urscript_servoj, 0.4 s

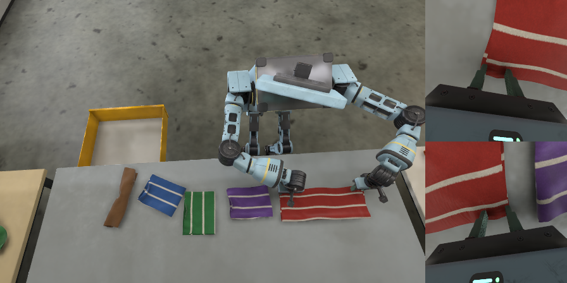R joints 127 17 -95 86 93 -87 71, 543 -43 817, -1 0 -100, -3 -100 0, 39. L joints 134 53 -105 97 95 -83 42, 544 315 817, -1 0 -100, -1 -100 0, 40. Torso joints 297. Base. Camera 828 -361 2000, -45 -3 -89, 4 100 -5
servoj([2.2105, 0.2919, -1.6515, 1.5060, 1.6276, -1.5106, 1.2420]) # right
rq_move(164) # right
servoj([2.3375, 0.9272, -1.8257, 1.6983, 1.6634, -1.4534, 0.7405]) # left
rq_move(163) # left
set_torso([0.297])
set_base([0.000, 0.000, 0.0000])

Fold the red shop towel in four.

servoj([2.2670, 0.3039, -1.6284, 1.5138, 1.6781, -1.5506, 1.2370]) # right
rq_move(157) # right
servoj([2.3970, 0.9297, -1.8128, 1.6821, 1.7062, -1.5100, 0.7193]) # left
rq_move(156) # left
set_base([0.000, 0.000, 0.0001])
